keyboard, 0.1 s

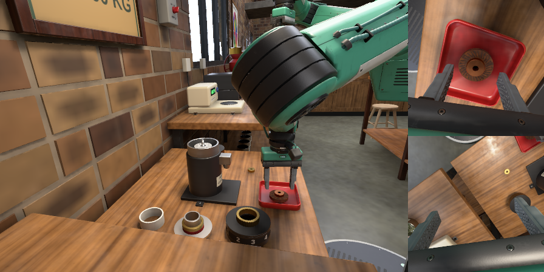R 295 -38 885, 0 100 0, -61 0 -79, 110. L 213 379 611, 0 100 0, -99 0 11, 65. Camera 429, -2 32 95, 100 6 0

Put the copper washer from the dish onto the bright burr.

L> f4 s1 x23
